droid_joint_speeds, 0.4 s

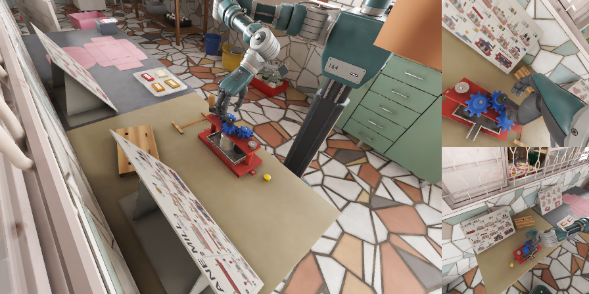R joints 95 61 -99 129 51 -80 81, 492 -183 182, 1 -4 -100, 99 -17 2, 39, tips 15 20 124, 24 74 126, 6 74 126, -10 40 65, -22 39 59. Torso joints 712. Base. Camera 976 153 592, -57 -42 -71, -67 74 11

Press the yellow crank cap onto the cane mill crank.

[-0.10, -0.77, 0.04, -0.12, -0.01, -0.33, 0.57, 0.58, 0.000, 0.000, 0.000, 0.000, 0.000, 0.000, 0.000, 0.000, 0.000, 0.000, 0.000, 0.000, 0.000, 0.000, 0.000, -0.006, 0.000, 0.000, 0.000]
